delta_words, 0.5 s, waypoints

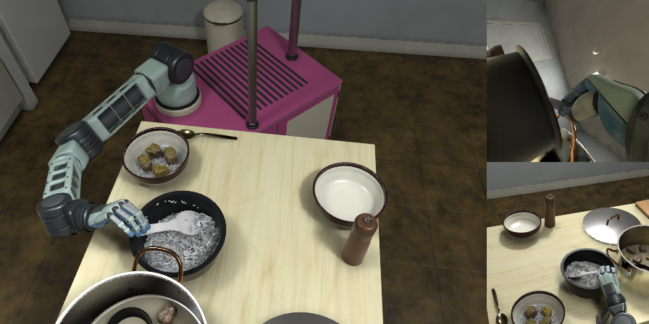R -234 792 433, 81 30 -50, 48 -83 29, 0, tips 14 32 104, 17 45 105, 4 44 105, -11 41 101, -23 42 92. Camera 913, -2 79 61, 100 2 0

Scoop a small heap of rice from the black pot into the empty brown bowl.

R left 11 up 10 near 8 tipaway 5 cw 1 tipright 9t502531483i498477487m500490494r501495498l500500500
